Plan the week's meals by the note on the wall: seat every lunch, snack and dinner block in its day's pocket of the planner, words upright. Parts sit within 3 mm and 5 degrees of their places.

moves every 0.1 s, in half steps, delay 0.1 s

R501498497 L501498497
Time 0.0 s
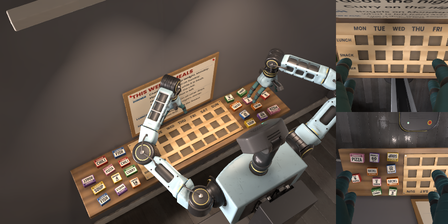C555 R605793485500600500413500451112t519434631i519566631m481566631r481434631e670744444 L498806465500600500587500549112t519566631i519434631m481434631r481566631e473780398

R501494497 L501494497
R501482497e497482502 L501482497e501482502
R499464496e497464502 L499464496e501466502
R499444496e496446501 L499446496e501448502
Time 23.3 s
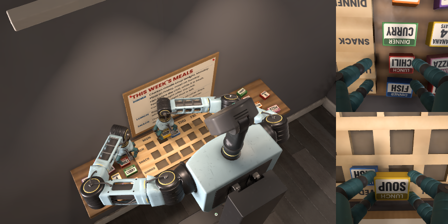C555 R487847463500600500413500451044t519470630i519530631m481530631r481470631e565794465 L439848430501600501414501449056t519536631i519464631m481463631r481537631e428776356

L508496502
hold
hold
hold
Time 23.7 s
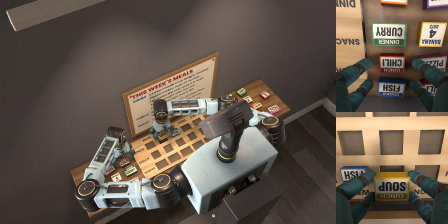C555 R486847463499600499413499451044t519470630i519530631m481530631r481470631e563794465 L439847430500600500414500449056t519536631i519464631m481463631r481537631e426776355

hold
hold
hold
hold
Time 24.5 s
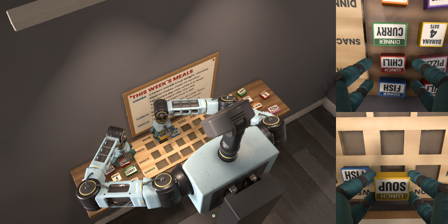C555 R486847462499600500413499451044t519470630i519530631m481530631r481470631e563794464 L438847429500600500414500449056t519536631i519464631m481463631r481537631e427776355

R502506499 L502508499
R502512499 L503518501
R502518499 L501526502
R502518499 L500528500498502501500
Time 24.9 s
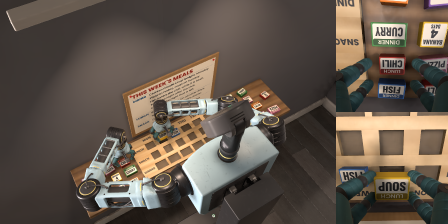C555 R485849462499600500413499451044t519470630i519530631m481530631r481470631e563795464 L438850429500600500414500449056t519536631i519464631m481463631r481537631e427777356

R502514499 L502520499
L502510499
hold
hold
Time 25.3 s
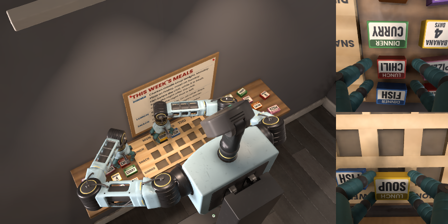C555 R485851462500600500413499451044t519470630i519530631m481530631r481470631e562795463 L438853430500600499414500450056t519536631i519464631m481463631r481537631e427778357

hold
R503510501500498500500 L503506501
R503520501 L502516503
R503526501 L502524503
R503524501 L503524501
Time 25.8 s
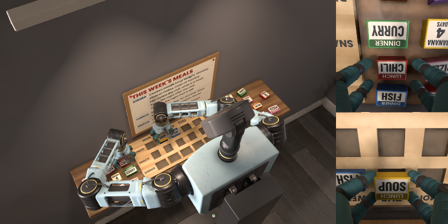C555 R485853462500600500413500450044t519470630i519530631m481530631r481470631e562796463 L438855430500600499414500450056t519536631i519464631m481463631r481537631e427779357

R504520499 L503522501
R503516498 L504520499
Ri501475493m501476493r501526491
hold
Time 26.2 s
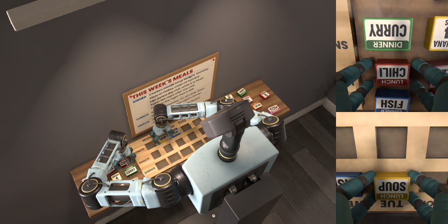C555 R485857462500600500414500450044t519470630i519530631m481530631r481470631e562797462 L438859430500600499414500450056t519536631i519464631m481463631r481537631e428780358

L502500499
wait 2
R503500501t500508499i500487497m500488497r500513497 Lt500495500i500505500m500505500r500495500
Rt500501500i500501500m500501500r500500501
Rt500498500i500502500m500502500r500498500 Lt500495500i500505500m500505500r500495500
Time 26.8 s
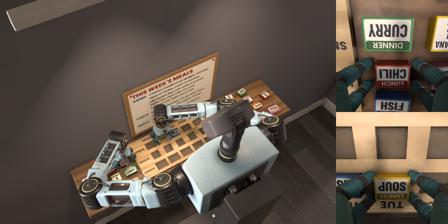C555 R485857462500600500414500450045t519470631i519531631m481530631r481469631e562797462 L438859430500600500414500450052t519534632i519465631m481465631r481535631e428780358

Rt500496500i500503500m500503500r500497500 Lt500495500i500505500m500505500r500495500
Rt500497500 Lt500499500i500501500m500505500r500495500
Rr500498500 Lt500498500i500502500m500502500r500499500
Lt500492498i500512498m500511498r500490498
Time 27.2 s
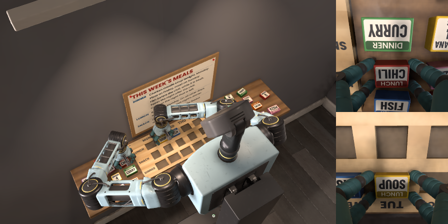C555 R485857462500600500414500450052t519466631i519534631m481533631r481467631e562797462 L438859430500600500414500450048t519531632i519467631m481468631r481531631e428780358

Lt500486496i500521495m500520495r500480495
Lt500482495i500527492m500526492r500474492
Lm500526492
R503488498 L503488498t500484496r500476493
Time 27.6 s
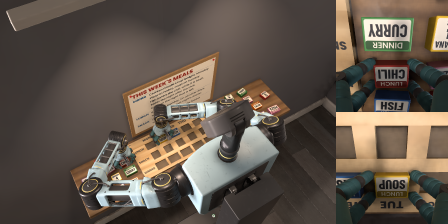C555 R485857462500600500414500450052t519466631i519534631m481534631r481466631e562797462 L438859430500600500414500450044t519529631i519469631m481469631r481530631e428780358

R503470498 L503470498
R512452504i500501500m500501500 L509450503
R529442512 L522436512
R558444526500502500500 L547436527
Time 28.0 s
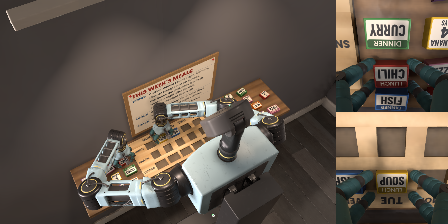C555 R486852463499600500413499450052t519466631i519534631m481534631r481466631e564795464 L438854430500600500414500450044t519529631i519469631m481469631r481530631e427778357

R595456545 L573446545500500500500
R625470561499504498500 L596462558
R643486571499504498500 L609480567e518512589
R646494576499506498500 L614492571e526514598
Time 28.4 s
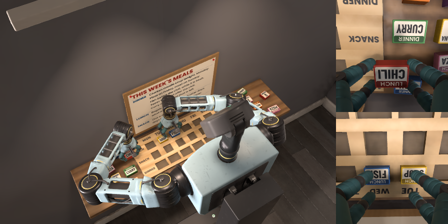C555 R501845470499600500413499451053t519466631i519535631m481534631r481466631e581795472 L450846438500600500414500450044t519529631i519469631m481469631r481530631e428779367

R647498577499506498500 L614496571
R647498580501506497500 L614498571
R646500583501506497500 L615498568
R644500587 L616498570
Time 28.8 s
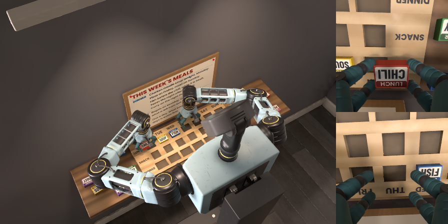C555 R524845483499600500411499454053t519466631i519535631m481534631r481466631e604793475 L468845450500600499414499450044t519529631i519469631m481469631r481530631e435782384

R640500592500506500500 L616498570
R637500594502506499500 L614498571
R633498599503506501500 L613500569
R631498603503506501500 L613500569503502501500
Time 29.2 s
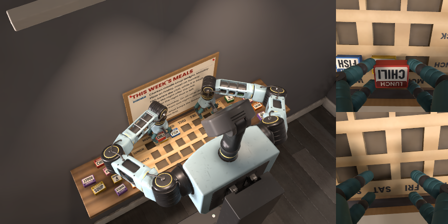C555 R548845499499600500410499457053t519466631i519535631m481534631r481466631e622788472 L487845462500600499414499450044t519529631i519469631m481469631r481530631e447784400

R627500608504506499500 L612500567
R621506609504506499500 L609504567
R611516606504504499500 L601510562
R591528591504504499500 L585520552
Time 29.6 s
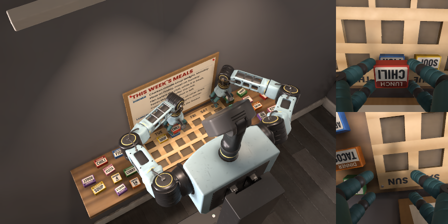C555 R569846517498600501408499460053t519466631i519535631m481534631r481466631e631783469 L506846474499600499413499450044t519529631i519469631m481469631r481530631e464785413

R567540568 L563528537
R539538541504502499500 L537526523
R519526518 L516518509
hold
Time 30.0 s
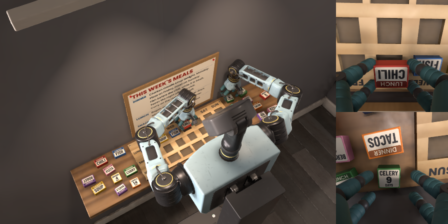C555 R580852529498600503408499461053t519466631i519535631m481534631r481466631e630784469 L517850480499600499413499450044t519529631i519469631m481469631r481530631e475785417

R499502498
hold
hold
hold
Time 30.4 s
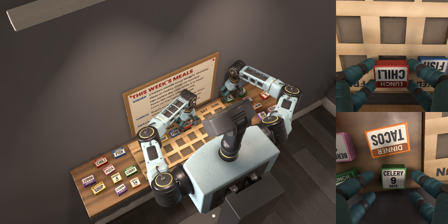C555 R580853529498600504408500461053t519466631i519535631m481534631r481466631e630785469 L517851480500600500413500450044t519529631i519469631m481469631r481530631e475786417

hold
R497496495 L498498497
R494496494 L497498495
hold
hold
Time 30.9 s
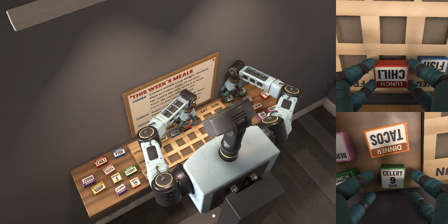C555 R580852529498600504408500461053t519466631i519535631m481534631r481466631e630785469 L517851480500600500413500450044t519529631i519469631m481469631r481530631e475786417

hold
hold
R501506494 L498510497502502499500
R500516493501502502500 L497520495502504499500
R500524493 L497528495
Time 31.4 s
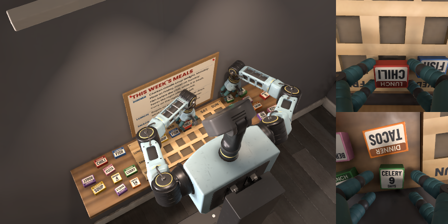C555 R579854529498600504408500461053t519466631i519535631m481534631r481466631e630785469 L517852480500600500413500451044t519529631i519469631m481469631r481530631e475786416

R498526494 L499526496
R499524496500500500500 L501520497
R501520497 L501516497
R501512497
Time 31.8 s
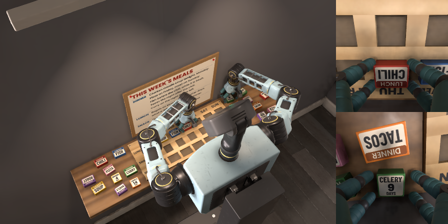C555 R579858528498600504408499462053t519466631i519535631m481534631r481466631e629786469 L517856480500600500412500452044t519529631i519469631m481469631r481530631e476788416

L498504497
hold
hold
Rt500505500i500495500m500495500r500505500 Lt500488498i500520495m500520495r500482496
Lt500496499i500507499m500507499r500494499
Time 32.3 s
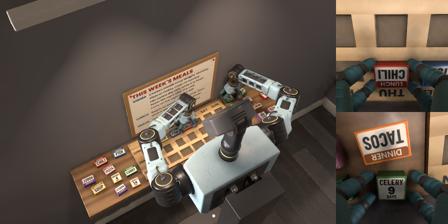C555 R579859528498600504408499462053t519466631i519534631m481534631r481466631e629787469 L517857480500600500412500452044t519529631i519469631m481469631r481530631e476788416

Rt500505500i500495500m500495500r500505500 Lt500501500i500499500m500499500r500501500
Rt500504500i500495500m500495500r500505500 Lt500503500i500497500m500497500r500503500
Rt500505500i500495500m500495500r500505500 Lt500504500i500496500m500496500r500504500
Ri500495500m500495500r500505500
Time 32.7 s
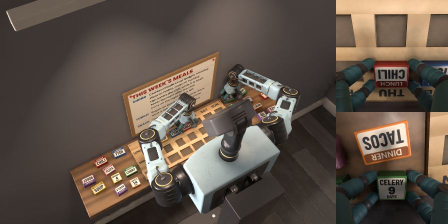C555 R579859528498600504408499462041t519472631i519529631m481528631r481471631e629787469 L516857480500600500412500452049t519531631i519466631m481467631r481532631e476788416

Rt500502499i500496499m500496499r500504499
Rt500508498i500486497m500487497r500513497 Li500498500m500498500
Rt500514496i500477493m500478493r500522493 Lt500501500i500498500m500498500
Rt500516495i500475491m500475491r500525491 Li500498500
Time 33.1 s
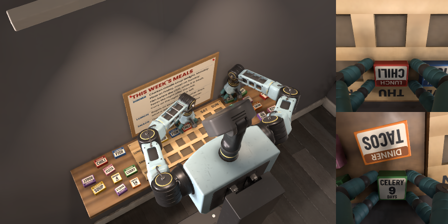C555 R579859528498600504408499462037t519474630i519527631m481526631r481474631e629787469 L516857480500600500412500452053t519534631i519464631m481465631r481535631e476788416

R501494497 L501496497t500501500i500498500
R501478497t500515496 L499480496t500501500
R498460494500498500500m500476492r500524492 L497460495t500501500i500501500
R493442486499488498500 L485446488m500501500
R487434473499472498500 L470442479
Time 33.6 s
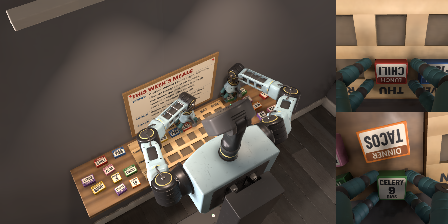C555 R580855528498600504408499461036t519474630i519526631m481526631r481474631e631785469 L516853480500600501412500452055t519535631i519463631m481464631r481535631e473786416

R474440450498446497500 L440450463
R462454429499422496500 L411462449i500501500
R451474415498404494500 L390478439
R447488410497396495500 L379488434
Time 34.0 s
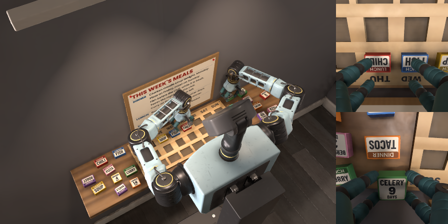C555 R575846520498600503425501434036t519474630i519526631m481526631r481474631e634782468 L506845475500600501412501452054t519535631i519464631m481465631r481535631e459784410

R443496411495392496500 L376496433497498499500
R444498412495390496500 L378500435
R441498414495390496500 L378500435498498501500
R440498417495392496500 L376500436
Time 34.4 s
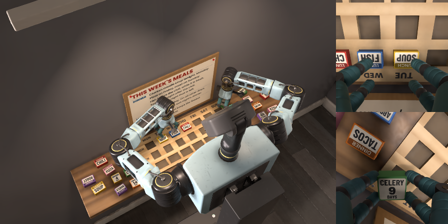C555 R566845506500600501477501403036t519474630i519526631m481526631r481474631e632783468 L486845464500600501413501451054t519535631i519465631m481465631r481535631e444784397

R439500418494392499500e468508517 L373500435498498501500
R438500421494392499500 L374500437e444480415
R437498424494392499500 L373500438498498501500
R435498428496392501500 L375500442
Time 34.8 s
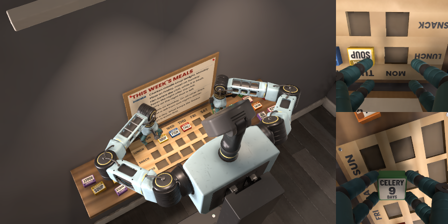C555 R556846493502600499538498408036t519474630i519526631m481526631r481474631e627785471 L465845454500600501413501450054t519535631i519465631m481465631r481535631e433781382

R435498431494392502500 L373500443501498502500
R434500433494392502500 L374500444
R432498437494392502500 L373498443
R430500438495392503500 L372498445501498502500
